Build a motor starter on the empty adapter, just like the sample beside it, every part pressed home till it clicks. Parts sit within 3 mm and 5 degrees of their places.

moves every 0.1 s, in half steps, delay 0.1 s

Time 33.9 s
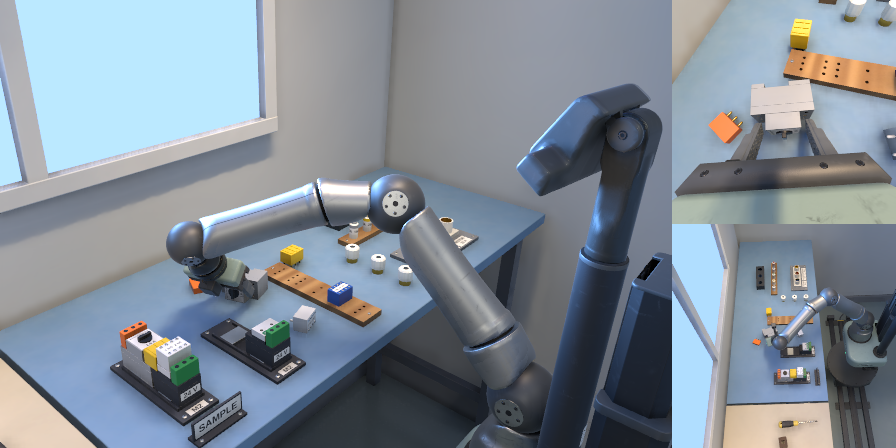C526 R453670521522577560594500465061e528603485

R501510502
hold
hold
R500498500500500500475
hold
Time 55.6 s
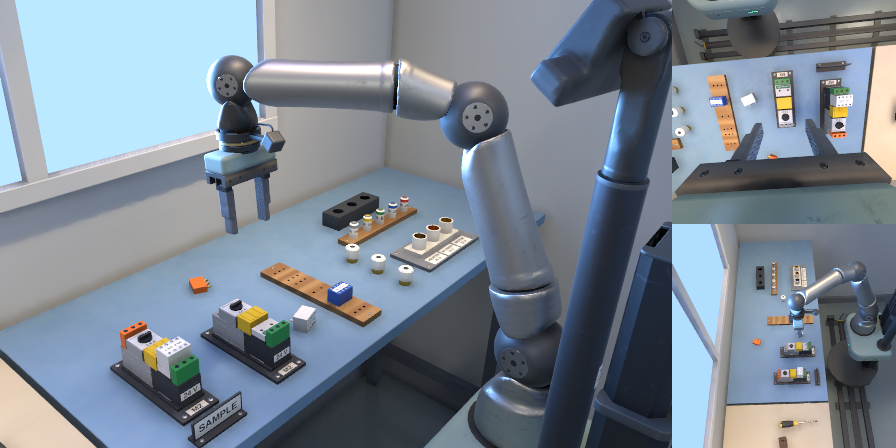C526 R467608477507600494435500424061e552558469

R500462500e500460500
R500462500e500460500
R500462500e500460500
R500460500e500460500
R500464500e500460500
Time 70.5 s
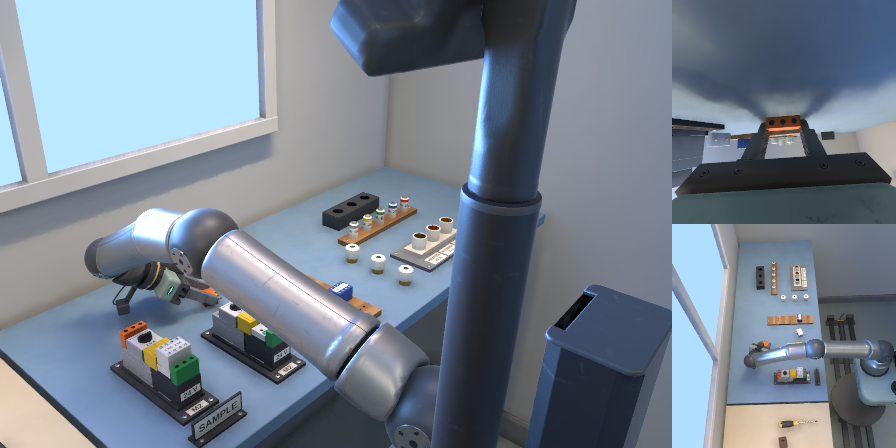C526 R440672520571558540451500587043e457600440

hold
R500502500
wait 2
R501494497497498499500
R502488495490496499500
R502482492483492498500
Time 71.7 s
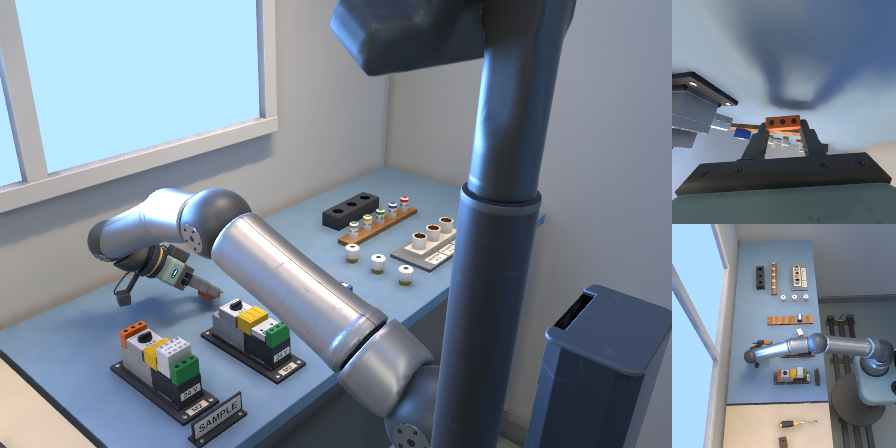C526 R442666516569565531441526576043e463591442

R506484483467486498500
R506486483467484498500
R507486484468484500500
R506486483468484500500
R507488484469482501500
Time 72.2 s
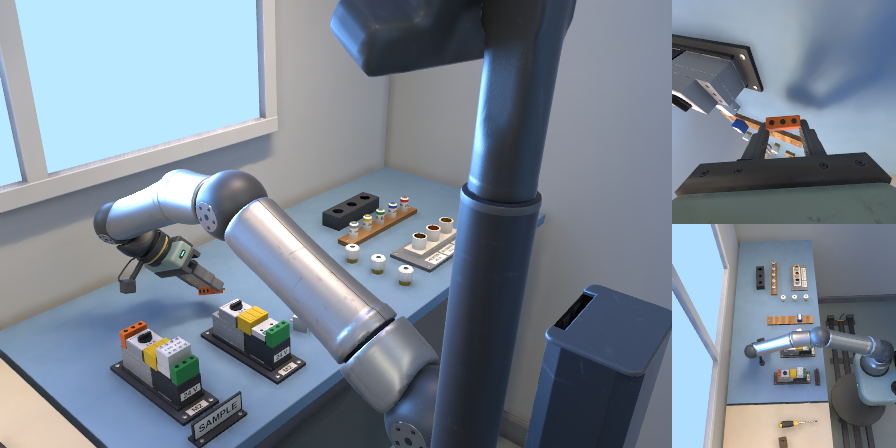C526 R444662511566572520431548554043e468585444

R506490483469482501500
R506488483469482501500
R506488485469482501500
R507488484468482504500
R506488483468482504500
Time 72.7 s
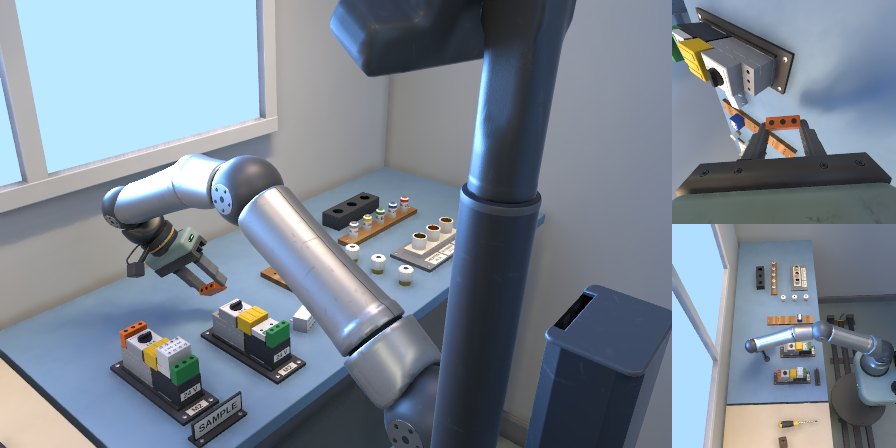C526 R445659507562578509423559525043e473581447

R506488483470480503500
R505490484471480505500
R506490483469480506500
R506490483469480506500
R507490484470480508500
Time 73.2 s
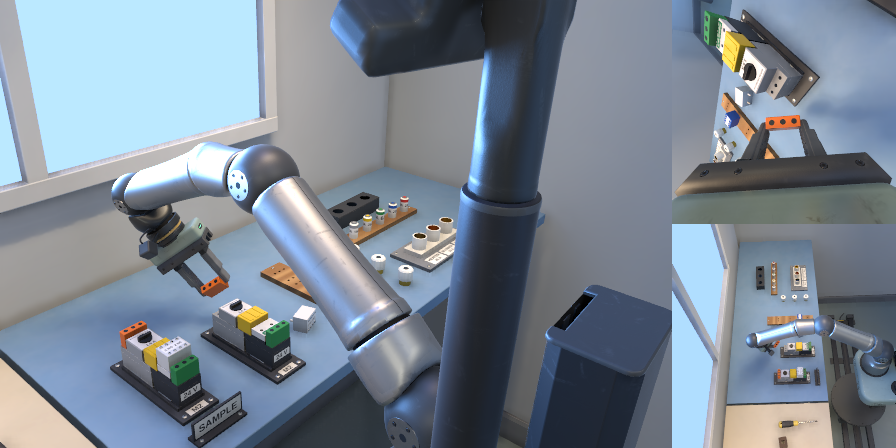C526 R447656502558581496419557491043e479578449

R507490484470480508500
R506490483470480508500
R505492484471480509500
R507492484471480509500
R507492484472480511500e524496514
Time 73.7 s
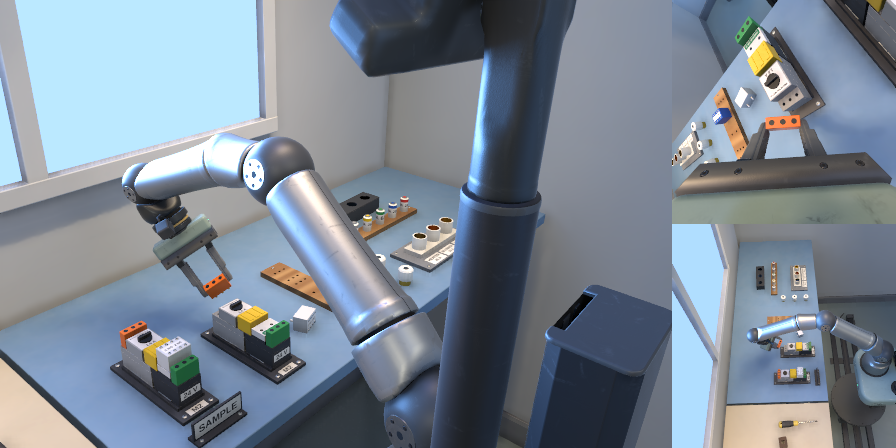C526 R449653498553583484419544460043e484576452

R506492483472480511500e524496514
R506492483472480511500e520498512
R505494484473480513500e520498512
R505496484473480513500
R506496485476482514500
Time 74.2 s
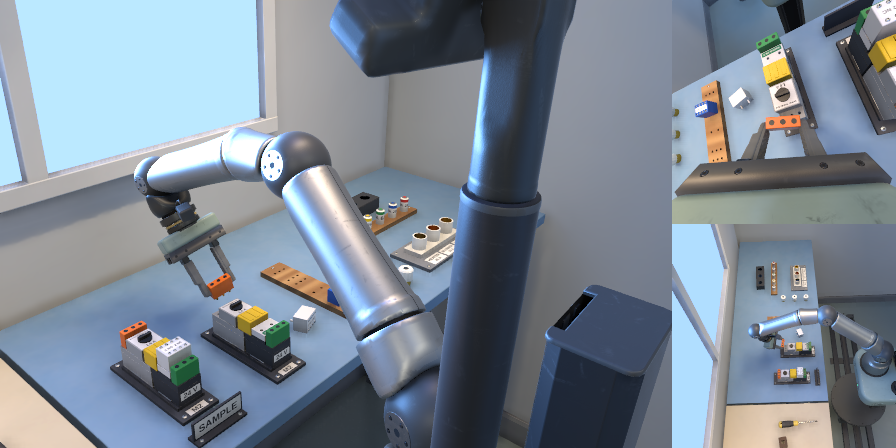C526 R451651493548583471426521436043e490576455

R507498487479484512500
R505500488483486510500
R502504492486490508500
R502506495491494505500
R503506496495496503500
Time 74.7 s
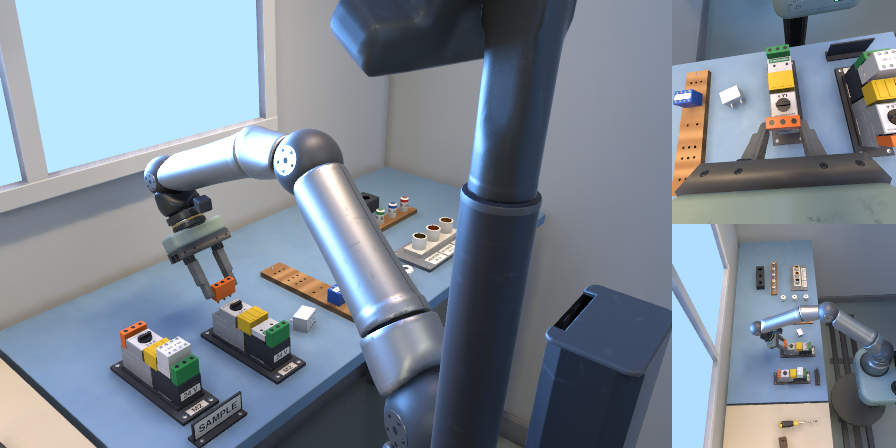C526 R452651490544582463434502425043e493576457

hold
hold
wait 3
R498508501
R498516501
R498522501
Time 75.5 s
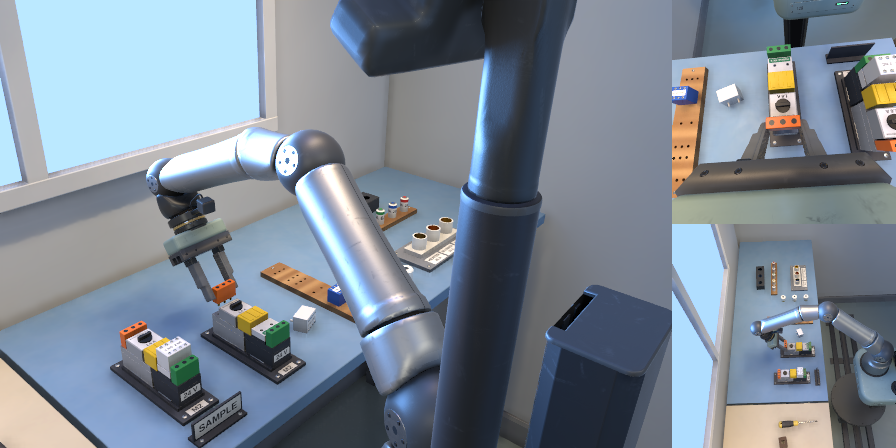C526 R452653490544582463435500424043e493577458

R500522500
R500518500
R500514500
hold
hold
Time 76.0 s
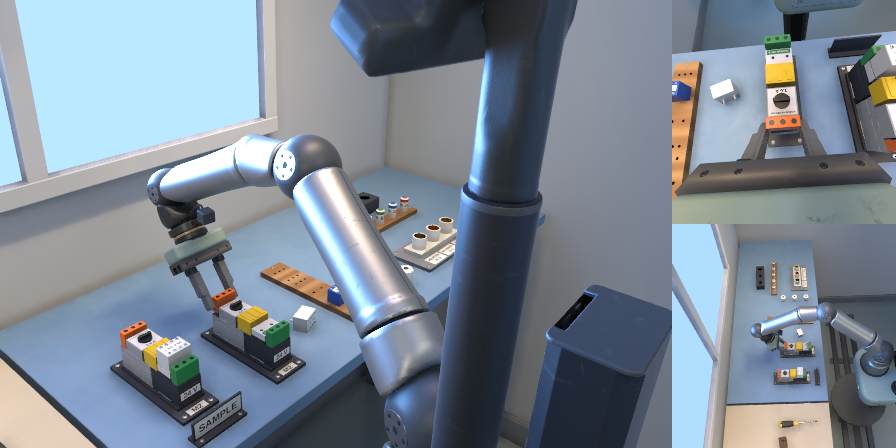C526 R452657490544581462435500424043e492578459

R500504500501500502500
hold
R500506500
R500512500
R502520499
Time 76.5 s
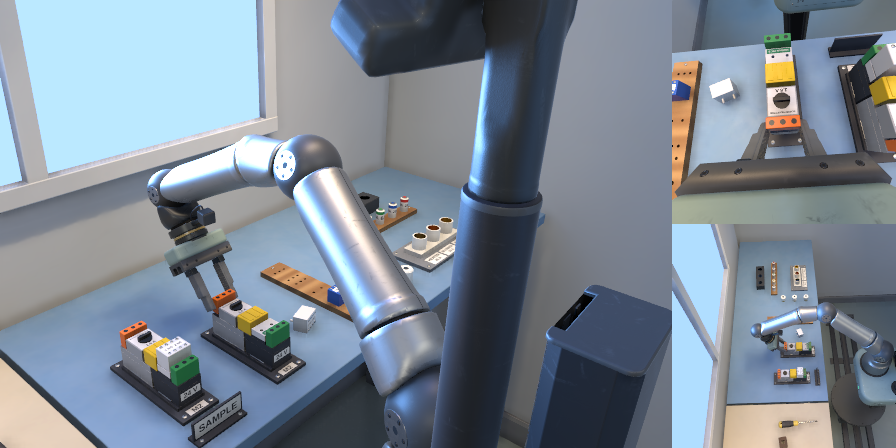C526 R452658490544582463435500424043e492578459

R502524499501500502500
R502524499502500503500
R503524498
R503526498
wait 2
R502518499
R500510500501500502500
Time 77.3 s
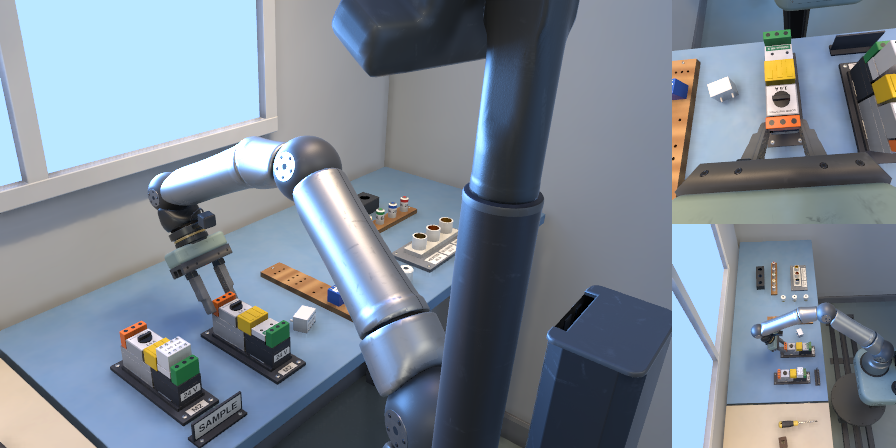C526 R452659490544582463435500424043e492579459

R500504500
R500500500
R500498500500500500500
R498498501
hold
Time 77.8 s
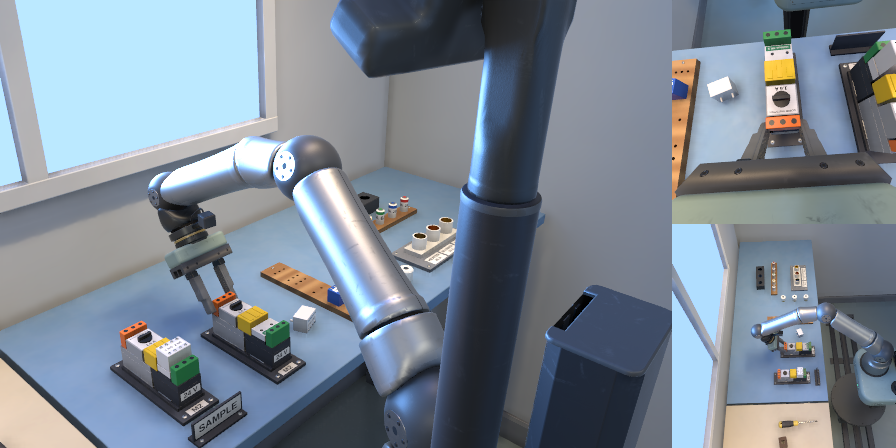C526 R452659490544582463435500424043e492578459

hold
R498498501500500500517
hold
hold
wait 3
R499490503
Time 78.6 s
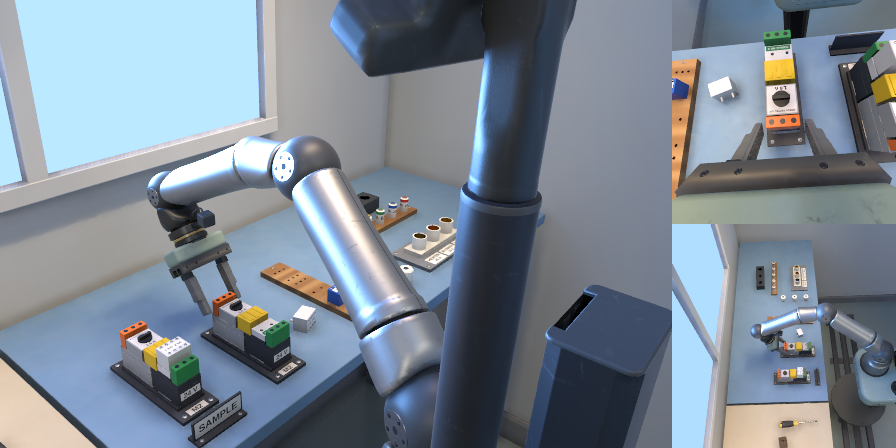C526 R451659490544582463435500424060e492579459

R500476504502500503500
R505460509505498513500
R514450513510496522500
R525458511513496527500
R533472509513496532500e574436473
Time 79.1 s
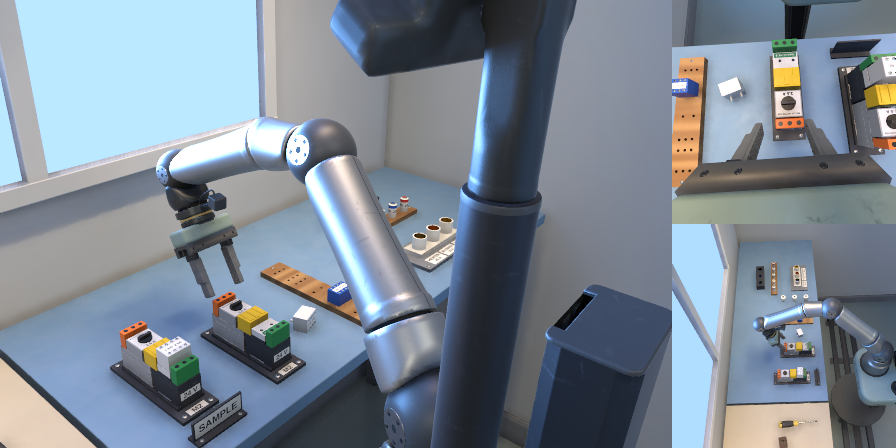C526 R454649492532590469437496422060e501567454

R536484507513494532500e577440469
R538490506515494531500e573442462
R539496504517494530500e568446458
R539500504517494531500e566454454
R539502504516494532500
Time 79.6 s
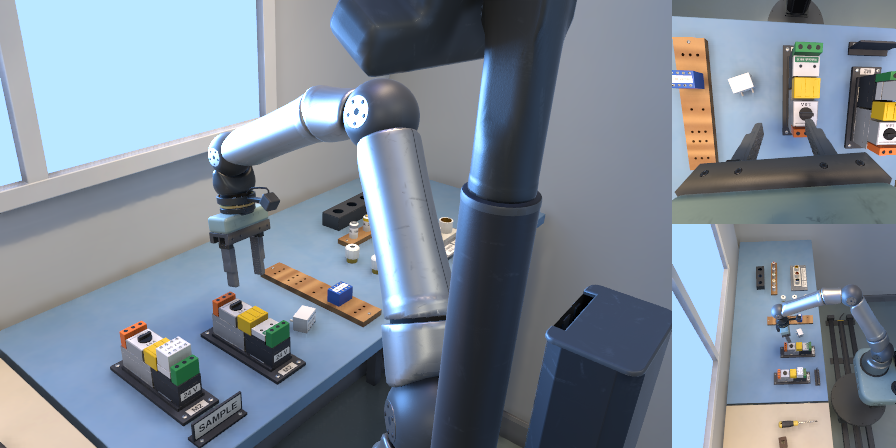C526 R465646494505599485444490417060e520552444

R540504503517494531500
R540506503517494531500
R540508503517494530500
R541512504517496530500
R540514503519496530500
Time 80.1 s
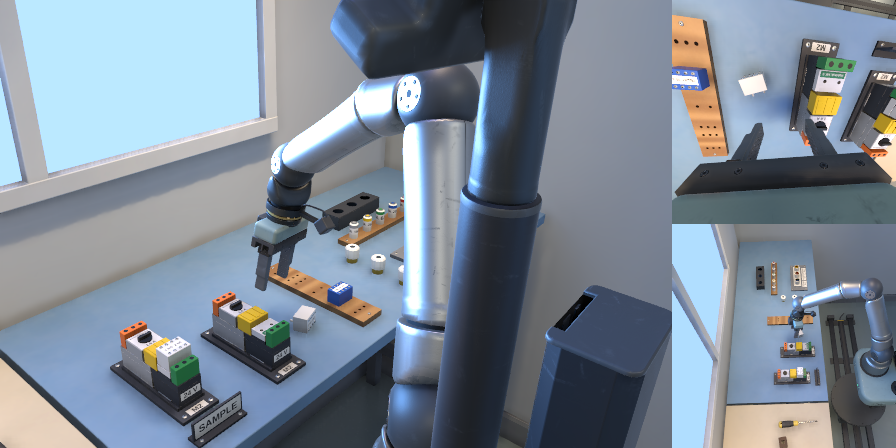C526 R476649495476597500452489413060e535544431

R540514503519494530500
R540516503520494528500
R540520503520494528500
R540522503520494528500
R540524503520494528500
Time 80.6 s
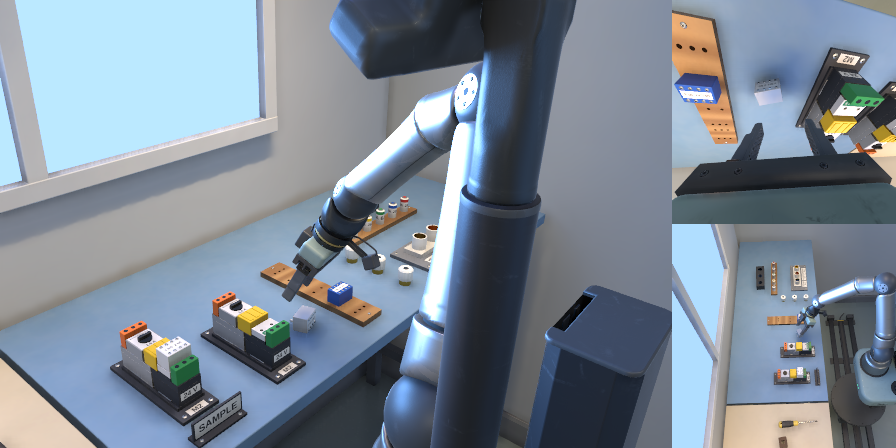C526 R487654495450585516460494409060e555546428

R536524503519496526500
R530524504517498523500
R520526503514498517500
R510522501509498511500
R503518501503498505500
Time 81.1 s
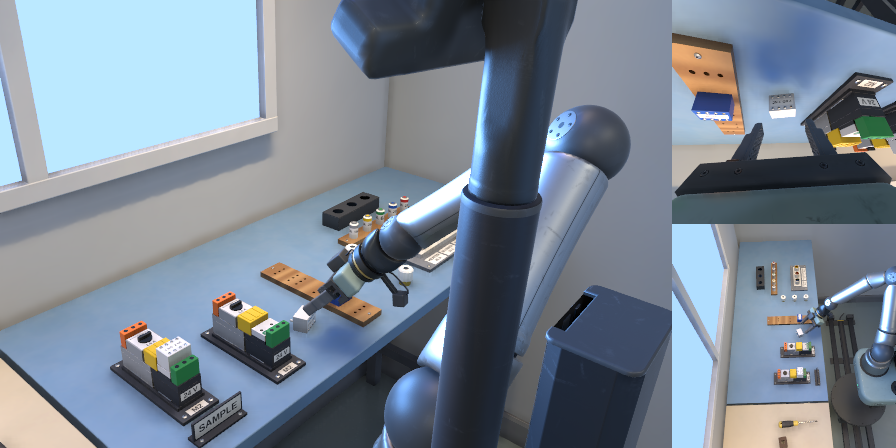C526 R494660496435571526463500407060e582561432

hold
R500504500500500500500
hold
hold
hold
R495512503
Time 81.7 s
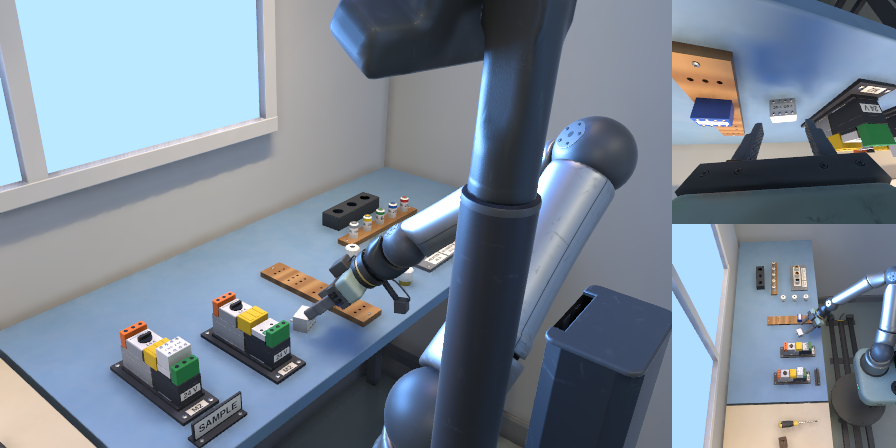C526 R494661496434571526463500407060e583562433

R490524506
R484536509
R483544507
R485536506
R490522503
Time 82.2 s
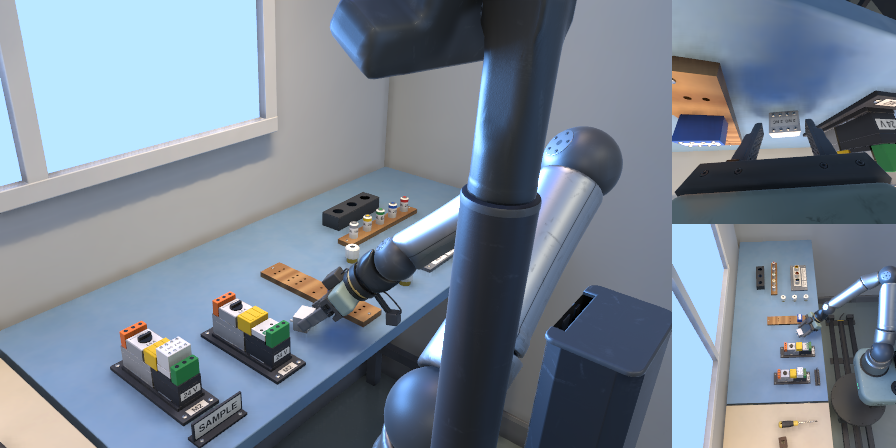C526 R490671498434571526463500407060e583569442

R497510502
R500504500
hold
R500500500500500500474
hold
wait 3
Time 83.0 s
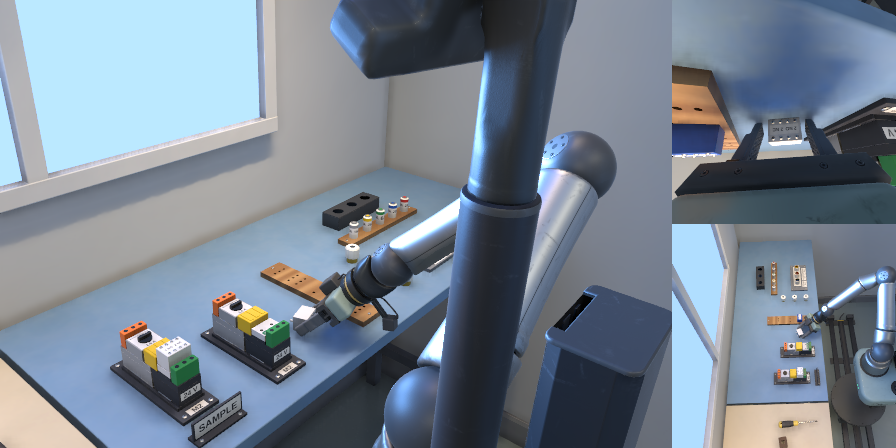C526 R490672498434571526463500407060e583570443

hold
hold
hold
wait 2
R499486498499500498500
R498472497497500495500
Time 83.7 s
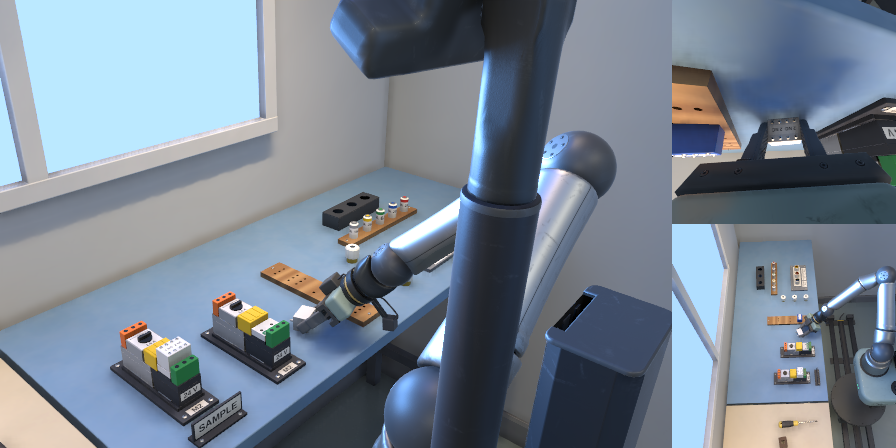C526 R490671498435571526463500407043e582569442

R494458490490502487500
R491450484484502479500
R488452479478504473500
R487458477477504471500
R487462477479504470500
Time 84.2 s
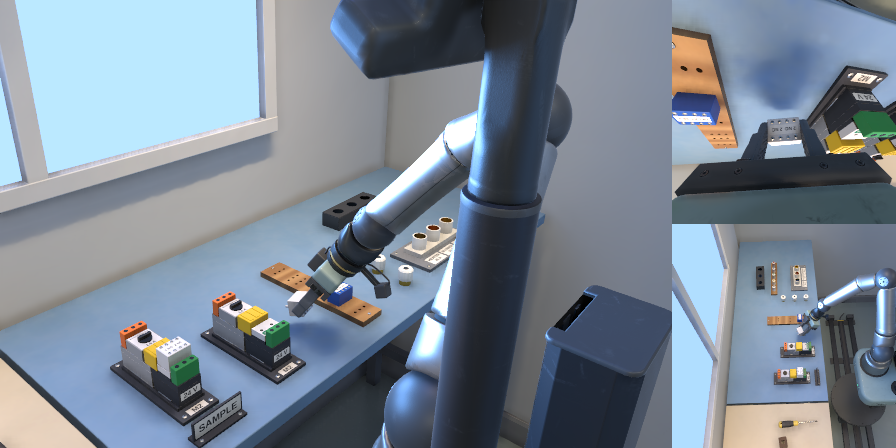C526 R487659493451586515460493409043e554547430

R489466476479504470500
R488470479479504470500
R488472479478504469500
R490474478480506468500
R490476478481506470500
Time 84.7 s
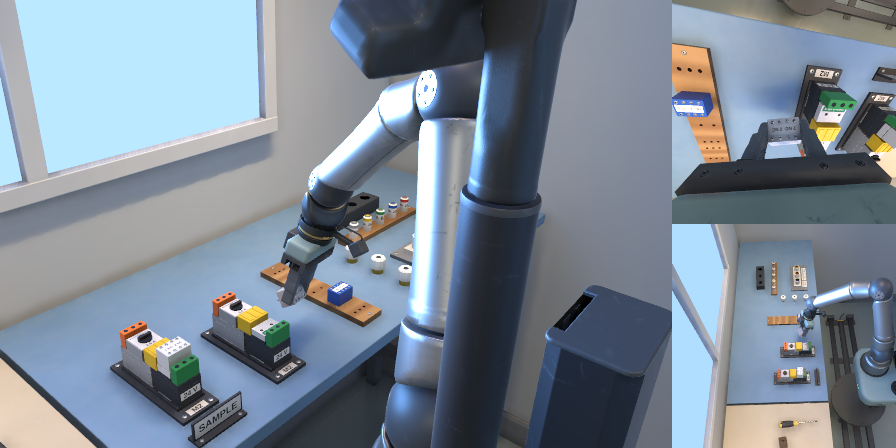C526 R484650487478598498453488413043e535541424

R490478478481506470500
R487480477481504470500
R487482477483504469500
R487484477483506469500
R487484477483506469500
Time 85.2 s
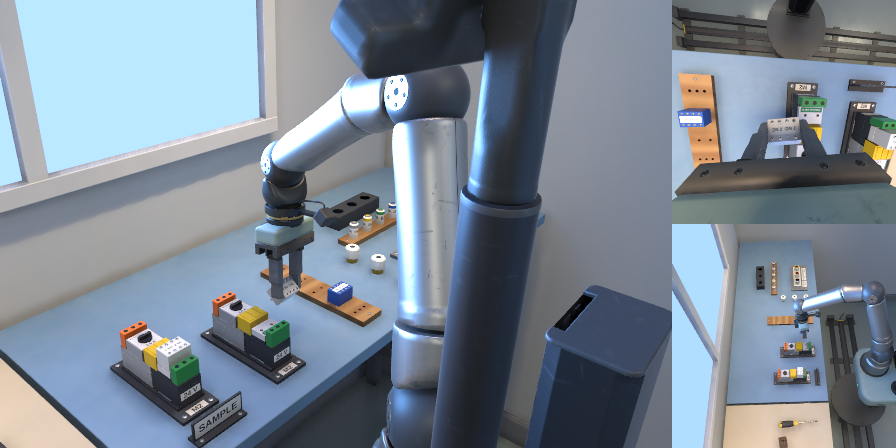C526 R481645481507598481445488417043e526544430

R490486478483504469500
R489488476482504467500
R487490477482506467500
R488494479483504469500
R488498479485504469500e465532540
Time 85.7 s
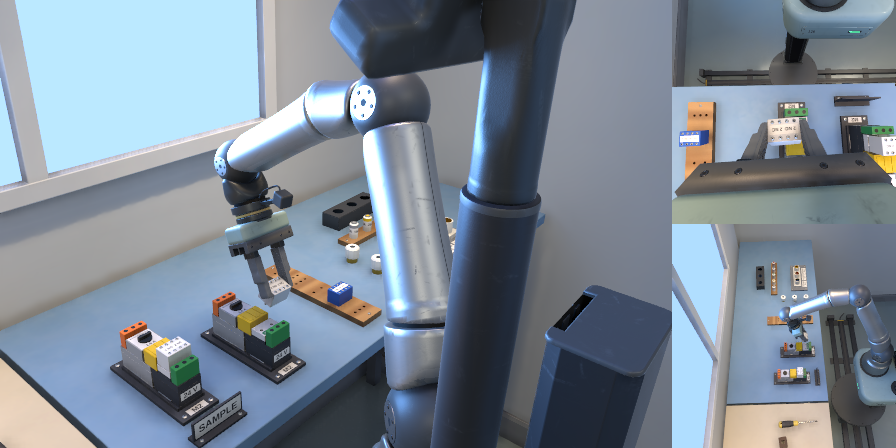C526 R478641474535587464438493422043e516550440

R488502479485504469500
R489508481487502473500
R491516484490502478500
R496522489493502483500
R499522494495502491500
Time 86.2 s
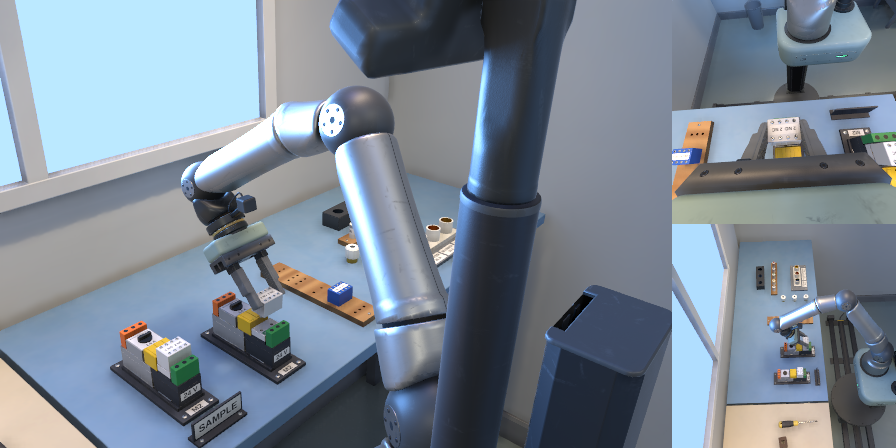C526 R475645470553572455435500424043e507559448

R498516497
R499508498500500500500
R500504500
hold
hold
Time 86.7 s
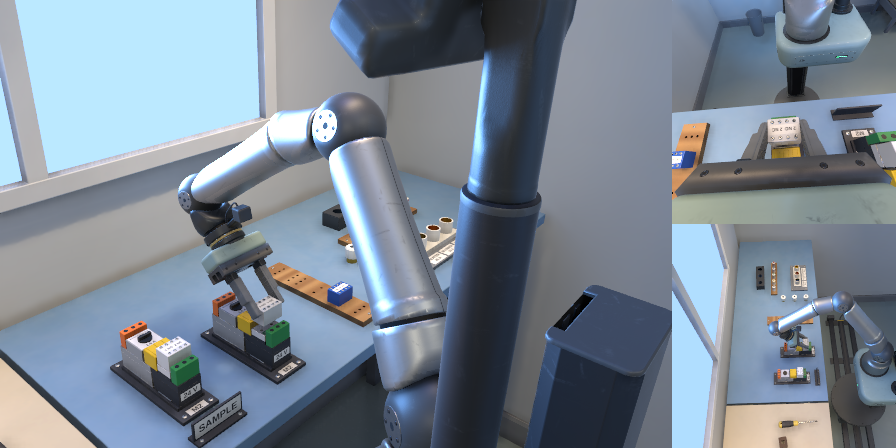C526 R475647469554571454435500424043e506560449

hold
R501506502
R501512502499500498500
R500514500
R500514500
R500512500
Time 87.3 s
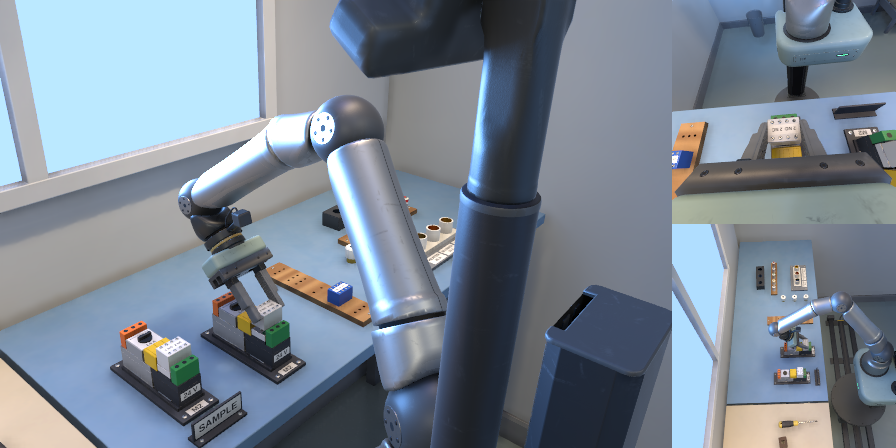C526 R475650470554570454435500424043e505562450

R500512500
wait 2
R500508500
R502512499
R503518498
R503524498501500502500
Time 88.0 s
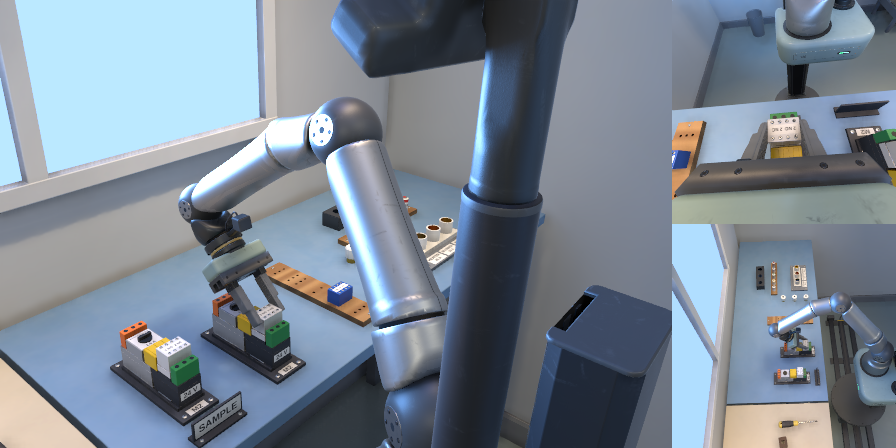C526 R475651470554570454435500424043e505562451

R503526498
R505528497
R505528497501500502500
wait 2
R503518498
R502510499500500500500
R500504500
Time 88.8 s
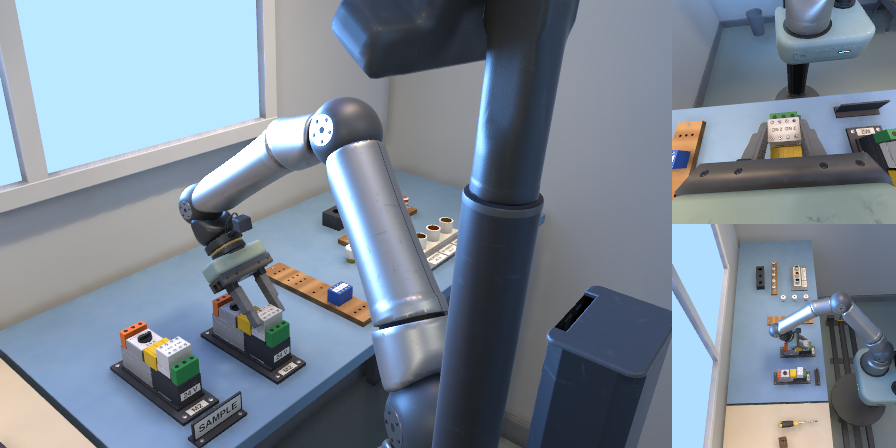C526 R475651469554570454435501424043e505562451

R500500500500500500508
R500498500
R498496501
R498494501499500498500
hold
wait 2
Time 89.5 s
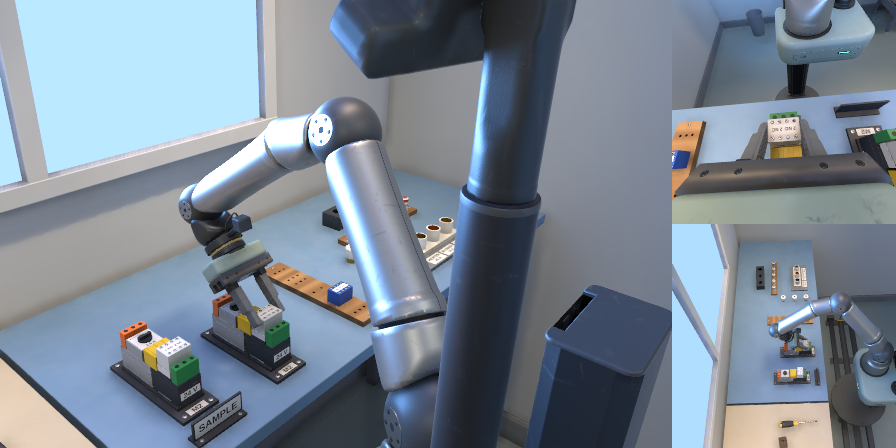C526 R475651469554570454435501424043e505562450

hold
R498494501500500500517
hold
hold
hold
hold
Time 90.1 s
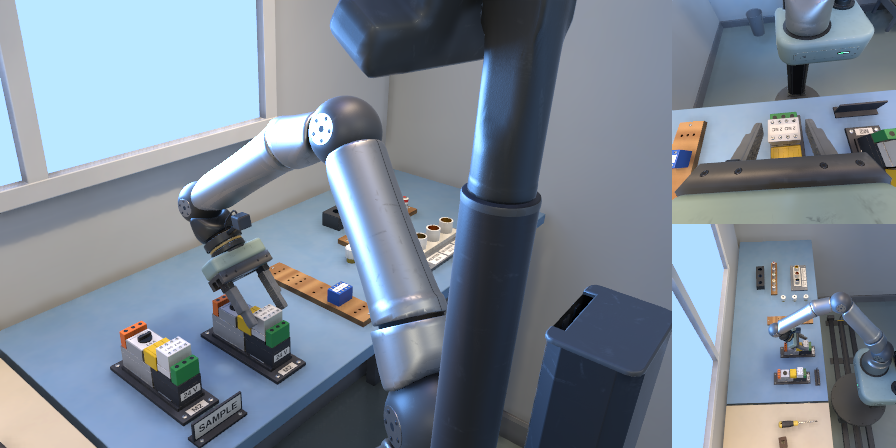C526 R475650470554570454435501424060e505562450

R502502499
hold
hold
hold
R496490505
R490476508500500500540
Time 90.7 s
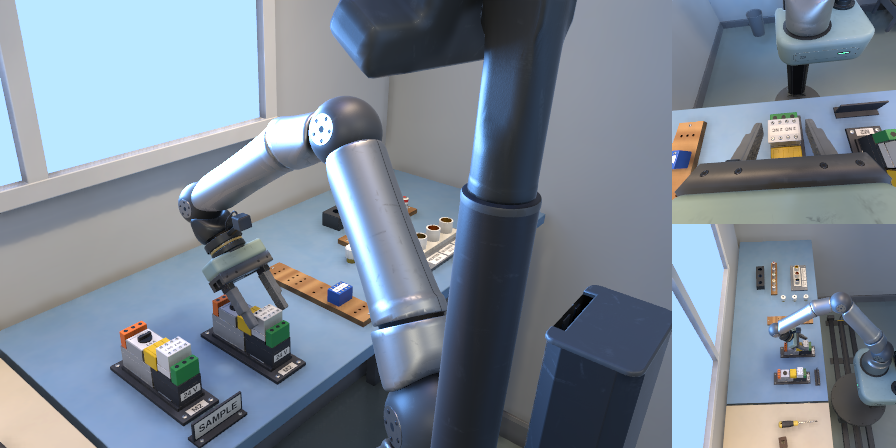C526 R475650470554570454435501424060e505562450

R483452511505500504540
R479434516508500510535
R484438513514500517500
R490452510520500523500e537456459
R494460506520500523500
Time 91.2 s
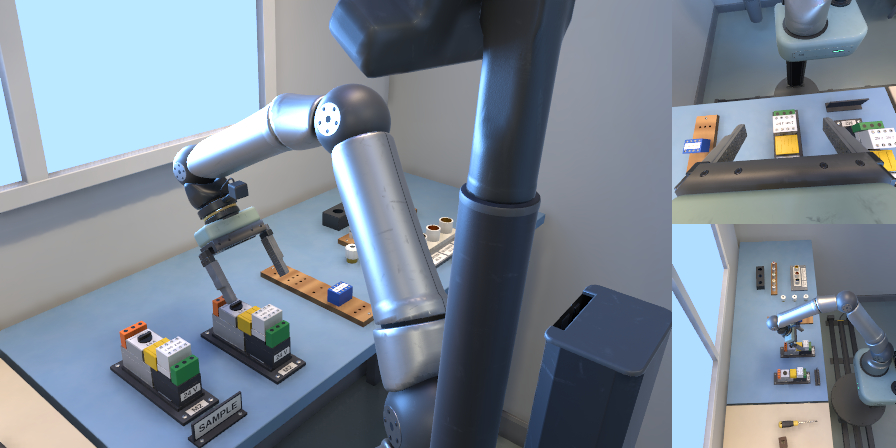C526 R471635473545581462435501424110e510554442

R496468505516500521500
R497474502512500514500
R498480501507500508500
R498490501
hold
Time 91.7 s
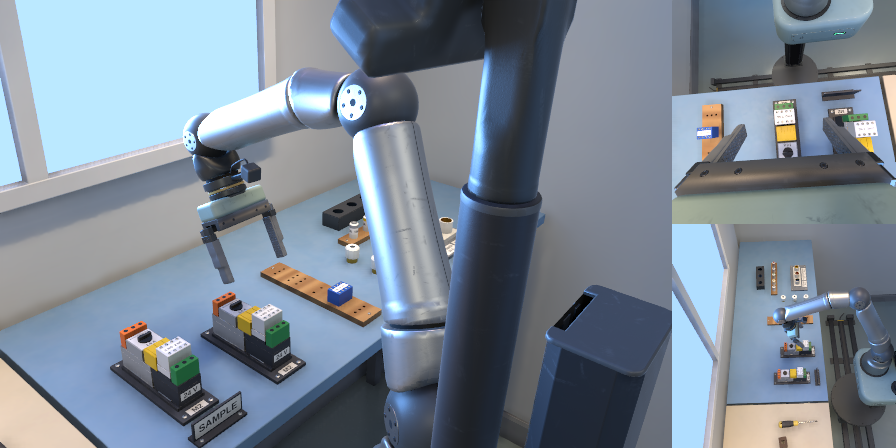C526 R470629474535589470435500424110e514548435

hold
hold
hold
hold
hold
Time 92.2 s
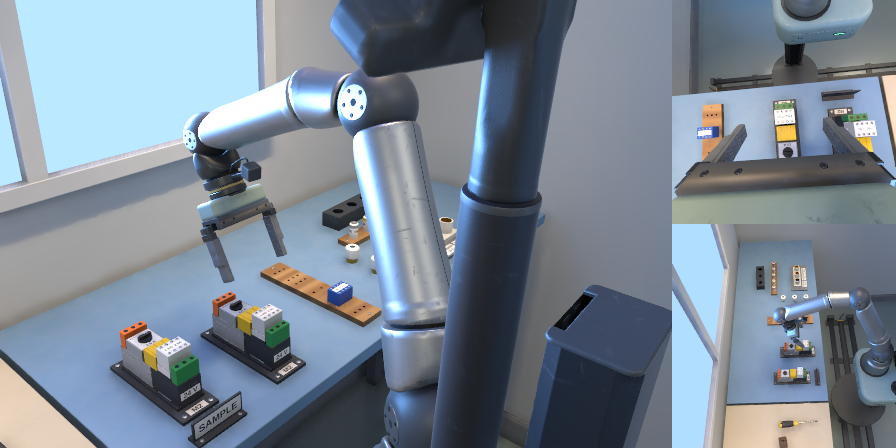C526 R470629474535589470435500424110e514548435

hold
hold
hold
hold
hold
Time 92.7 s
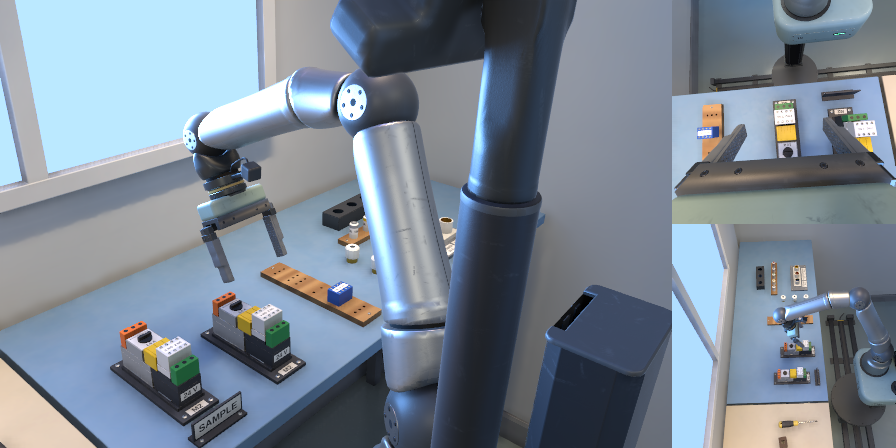C526 R470629474535589470435500424110e514548435

done
